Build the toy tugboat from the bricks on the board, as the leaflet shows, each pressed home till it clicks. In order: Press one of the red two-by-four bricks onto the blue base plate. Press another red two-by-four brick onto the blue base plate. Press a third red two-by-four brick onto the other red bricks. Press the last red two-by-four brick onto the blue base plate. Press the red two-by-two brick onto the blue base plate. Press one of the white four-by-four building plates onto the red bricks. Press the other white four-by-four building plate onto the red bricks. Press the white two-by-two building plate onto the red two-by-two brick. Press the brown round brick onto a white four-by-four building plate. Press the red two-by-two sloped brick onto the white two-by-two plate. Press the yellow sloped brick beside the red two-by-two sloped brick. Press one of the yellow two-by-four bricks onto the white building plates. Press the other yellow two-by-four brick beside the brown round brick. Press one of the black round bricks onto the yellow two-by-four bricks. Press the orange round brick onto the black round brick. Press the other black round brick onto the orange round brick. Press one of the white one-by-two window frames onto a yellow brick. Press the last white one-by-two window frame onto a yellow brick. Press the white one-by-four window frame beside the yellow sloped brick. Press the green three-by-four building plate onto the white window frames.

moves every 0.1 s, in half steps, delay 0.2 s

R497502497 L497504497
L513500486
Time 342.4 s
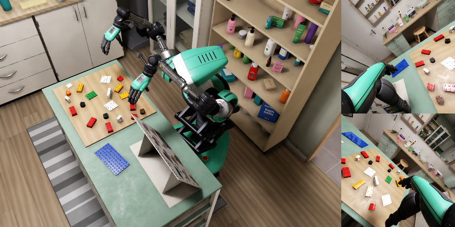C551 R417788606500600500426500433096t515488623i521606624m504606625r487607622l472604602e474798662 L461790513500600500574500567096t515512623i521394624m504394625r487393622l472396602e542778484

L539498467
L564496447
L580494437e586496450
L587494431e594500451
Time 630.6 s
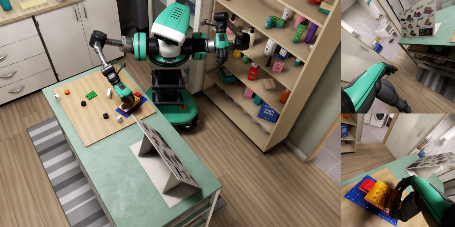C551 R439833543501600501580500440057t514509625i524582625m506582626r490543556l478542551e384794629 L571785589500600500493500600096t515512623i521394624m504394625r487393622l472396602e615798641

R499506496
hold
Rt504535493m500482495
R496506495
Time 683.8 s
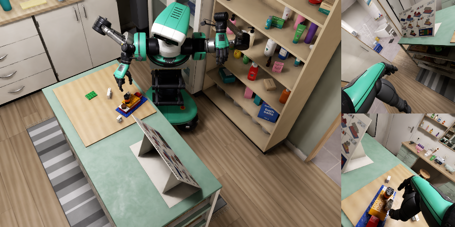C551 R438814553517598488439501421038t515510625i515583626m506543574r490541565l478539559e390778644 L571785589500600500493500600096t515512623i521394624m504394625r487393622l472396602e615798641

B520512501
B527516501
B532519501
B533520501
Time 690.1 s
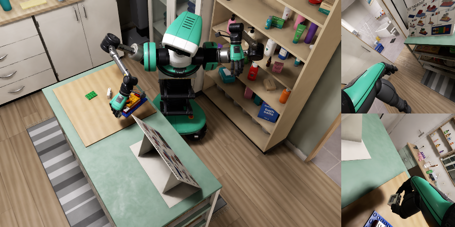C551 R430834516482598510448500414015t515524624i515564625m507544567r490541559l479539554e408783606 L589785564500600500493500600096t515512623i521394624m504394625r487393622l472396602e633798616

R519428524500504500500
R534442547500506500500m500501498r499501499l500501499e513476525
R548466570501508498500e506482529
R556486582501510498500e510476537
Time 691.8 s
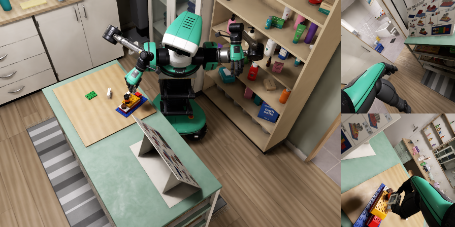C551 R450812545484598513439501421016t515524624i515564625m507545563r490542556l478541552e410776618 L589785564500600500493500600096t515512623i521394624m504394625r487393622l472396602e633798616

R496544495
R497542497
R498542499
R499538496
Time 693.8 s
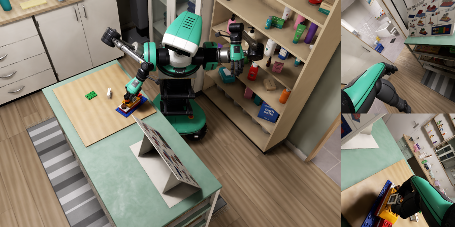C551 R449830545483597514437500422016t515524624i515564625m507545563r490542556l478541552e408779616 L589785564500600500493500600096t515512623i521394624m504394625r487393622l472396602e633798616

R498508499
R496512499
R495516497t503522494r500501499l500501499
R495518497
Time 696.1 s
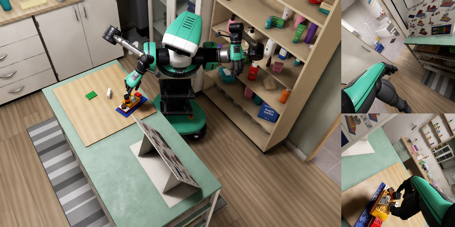C551 R449816545482598513437499422026t515518624i515575626m507543573r490541562l478539557e410776618 L589785564500600500493500600096t515512623i521394624m504394625r487393622l472396602e633798616

Rr500500502
Rl500500502
hold
Rr500499501 B503503494
B507507484
B511511473
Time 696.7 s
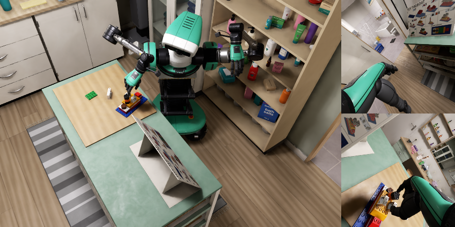C551 R449815545482597513437499422026t515519624i515575626m507544574r490541565l478539559e410775618 L589785564500600500493500600096t515512623i521394624m504394625r487393622l472396602e633798616

B515515462
B519519451
L498502494 B522522443
B526524436
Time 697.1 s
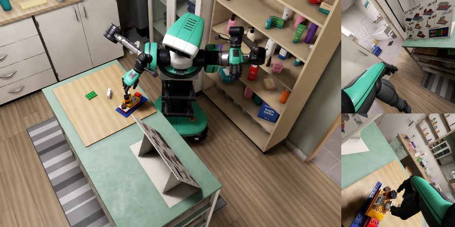C551 R444815546483597515431499427026t515519624i515575626m507544574r490540566l478539560e412775622 L586785554500600499500501600096t515512623i521394624m504394625r487393622l472396602e634798602

B529526429
B530528425
R495504495 B531529422
B532530422
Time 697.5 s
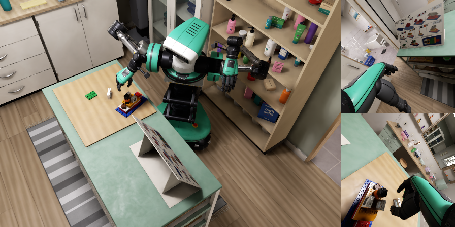C551 R434815551486598518419499442026t515519624i515575626m507544574r490540566l478539560e417775632 L575785531500600499520501598096t515512623i521394624m504394625r487393622l472396602e630798570

B531529423
B530528426
B528526430
B526524436
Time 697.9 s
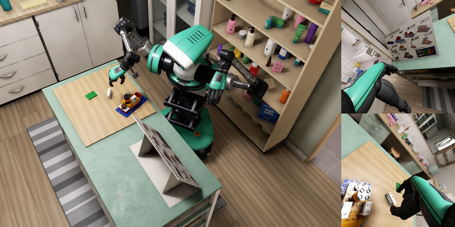C551 R423815559491597520407499462026t515519624i515575626m507544574r490540566l478539560e425775642 L555785507500600500542500591096t515512623i521394624m504394625r487393622l472396602e618798532

B522521445
B520517451
B518512460
B512509473
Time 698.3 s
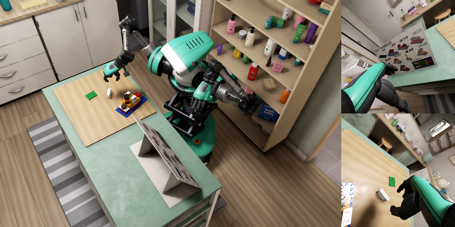C551 R415815568495598521402500480026t515519624i515575626m507544574r490540566l478539560e434775647 L536784493501600499558500581096t515512623i521394624m504394625r487393622l472396602e604798504

B506506487
hold
hold
hold
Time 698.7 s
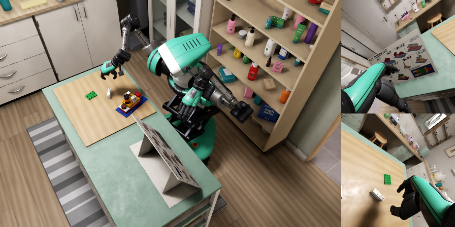C551 R411816571497597523401500489026t515519624i515575626m507544574r490540566l478539560e437773646 L524786484501600500565499576096t515512623i521394624m504394625r487393622l472396602e595801492

hold
hold
hold
hold
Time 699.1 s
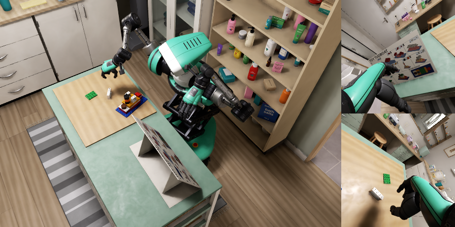C551 R412815572497598522401499489026t515519624i515575626m507544574r490540566l478539560e437773646 L525785486500600499565500576096t515512623i521394624m504394625r487393622l472396602e595801492

hold
hold
hold
R494506493497472497500t500495500i500505500 L499504496
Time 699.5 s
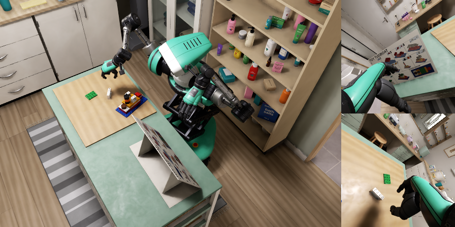C551 R412815572497598522401499489026t515519624i515575626m507544574r490540566l478539560e437773646 L525785486500600499565500576096t515512623i521394624m504394625r487393622l472396602e595801492

R492506492494444493500t500489500i500511500
R492506492493432491500t500484500i500515500
R491506490493430489500t500486500i500513500
R491506488493430489500
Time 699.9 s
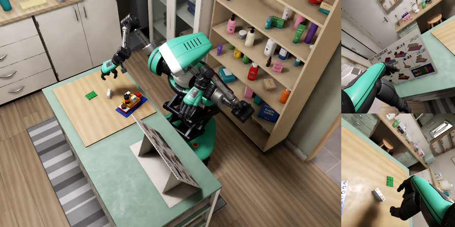C551 R411816571495598520403501475029t515516624i515578626m507544574r490540566l478539560e434778651 L526785486500600499565500576096t515512623i521394624m504394625r487393622l472396602e595801492

R489506489493432491500
R489506491493432489500
R489506491493430489500
R489508491493430489500
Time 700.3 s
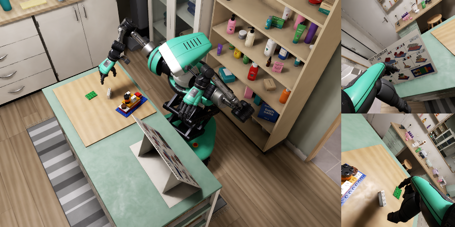C551 R409816569494599511434504425053t515500624i515593626m507544574r490540566l478539560e427793661 L525785486500600499565500576096t515512623i521394624m504394625r487393622l472396602e595801492

R491512490493432491500
R491524490493440491500
R491536490494452493500
R492552492497472497500
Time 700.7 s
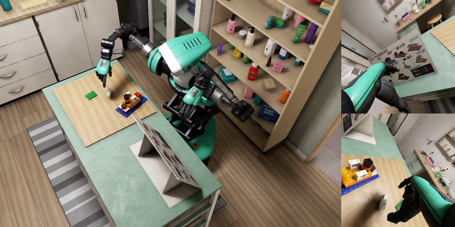C551 R408818568497600503480502402053t515500624i515593626m507544574r490540566l478539560e423802663 L525785486500600499565500576096t515512623i521394624m504394625r487393622l472396602e595801492

R494560493499490498500
R496558495
R497548497
R499528496
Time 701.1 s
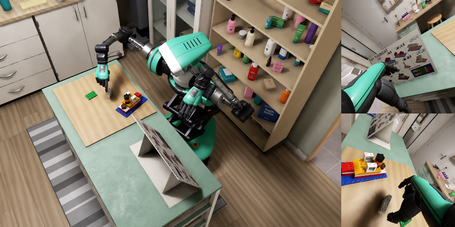C551 R407828567500600500503500400053t515500624i515593626m507544574r490540566l478539560e421809663 L525785486500600499565500576096t515512623i521394624m504394625r487393622l472396602e595801492

R498512494
hold
hold
hold
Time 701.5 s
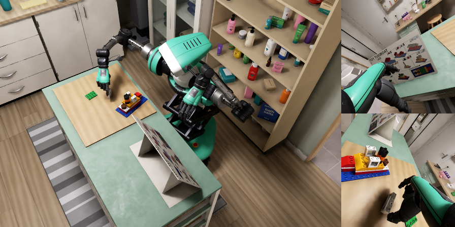C551 R407835567500600500503500400053t515500624i515593626m507544574r490540566l478539560e421813664 L525785486500600499565500576096t515512623i521394624m504394625r487393622l472396602e595801492

hold
hold
R498500494
hold
R498500494
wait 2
R498522501500502500500t500502500i500499500
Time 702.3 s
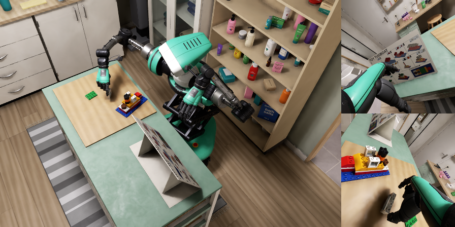C551 R407834567500600500503500400053t515500624i515593626m507544574r490540566l478539560e421812664 L525785486500600499565500576096t515512623i521394624m504394625r487393622l472396602e595801492

R497540503500504500500t500503500
R498544501t500510501i500491501m500500498r500501498l501500498
R497538497t500501500i500501500m500500501r500501500l501500500
R498524494t500508500i500493500m500500499r500500499l500500499
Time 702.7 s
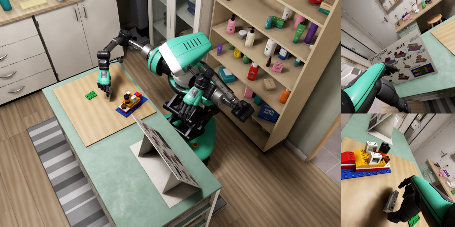C551 R407840568500600500501500400051t515502624i515592626m507544574r490540566l478539560e421817665 L525785486500600499565500576096t515512623i521394624m504394625r487393622l472396602e595801492

Rt500496499i500503499m500500501r500500501l500500501
Ri500502499
Rr500500501
Rt500503500i500498500
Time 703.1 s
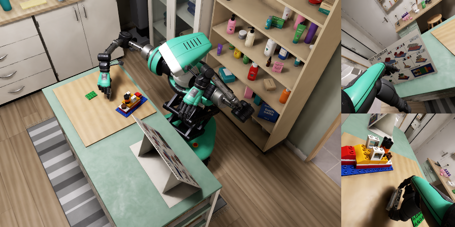C551 R407844568500600500500500400045t515506624i515588626m507544573r490540565l479539559e421820666 L525785486500600499565500576096t515512623i521394624m504394625r487393622l472396602e595801492

Rt500506500i500495500
Rt500506500i500495500
Rt500505500i500495500
Rt500505500i500495500
Rt500501500i500499500
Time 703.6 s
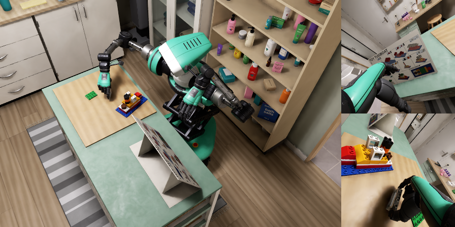C551 R407844568499600500501500400041t515509624i515586625m507544574r490540566l479539560e421820666 L525785486500600499565500576096t515512623i521394624m504394625r487393622l472396602e595801492

Rt501509500i501491500m500500499r500500499l500500499
Rt501517499i501483499m500500497r500500497l501500497
Rt501523497i502478497
Rm500500497r500500497
Rt501523497i502477497m500500497r500500497l501500497
Rm500500497
Rm500500497r500500497
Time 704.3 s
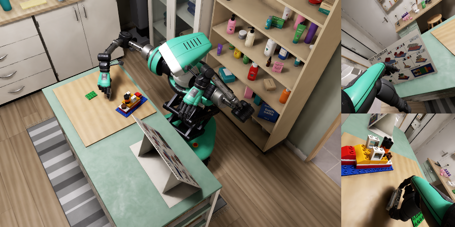C551 R407844568500600500501500400038t515511624i515584625m507544571r490540563l479539557e421820666 L525785486500600499565500576096t515512623i521394624m504394625r487393622l472396602e595801492

Rm500500497r500500497l500500498
hold
R498496494t502523497m500500497r500501497l500501498
R498470494
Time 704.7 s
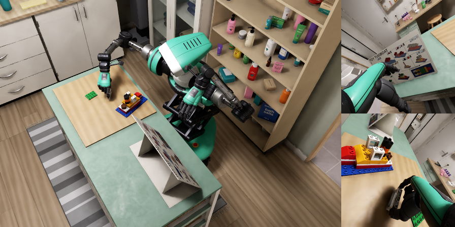C551 R407844568500600500501500400038t515511624i515583625m507544567r490540560l479539554e421820666 L525785486500600499565500576096t515512623i521394624m504394625r487393622l472396602e595801492

R498440494
R498418494i502478497m500501498r499501499l500501499
R501406496
R509404493
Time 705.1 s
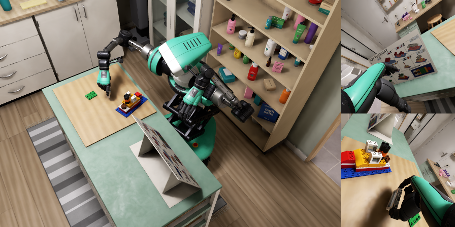C551 R407837568499600500501500400038t515511624i515583625m507544564r491541557l479540552e421816665 L525785486500600499565500576096t515512623i521394624m504394625r487393622l472396602e595801492

R522412488499494498500r500502499l500501499
R552436477499468498500e508466490
R581462470501440498500
R600480462501428498500
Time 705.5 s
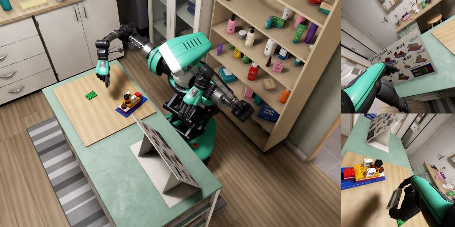C551 R409817567500600500502500400038t515511624i515584625m507545562r490542556l478541551e423802662 L525785486500600499565500576096t515512623i521394624m504394625r487393622l472396602e595801492

R609488460499426498500
R612492461499428498500
R606496463499432496500
R577510471501450496500
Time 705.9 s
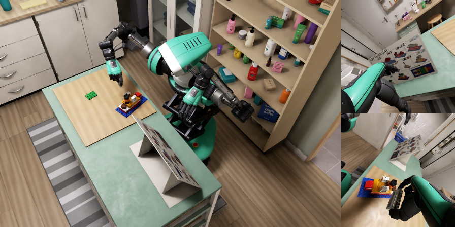C551 R430810560500600500549500413038t515511624i515584625m507545562r490543556l478542551e423792652 L525785486500600499565500576096t515512623i521394624m504394625r487393622l472396602e595801492

R543524482501470498500
R516520491499486498500
hold
hold
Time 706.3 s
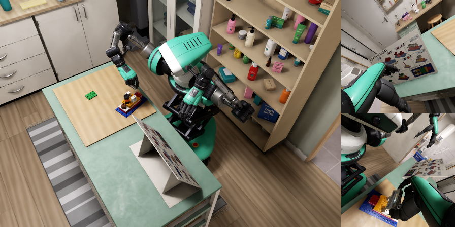C551 R447811554501600501578500437038t515511624i515584625m507545562r490543556l478542551e423787642 L525785486500600499565500576096t515512623i521394624m504394625r487393622l472396602e596801492

R499504496499500498500
hold
R497502497
hold
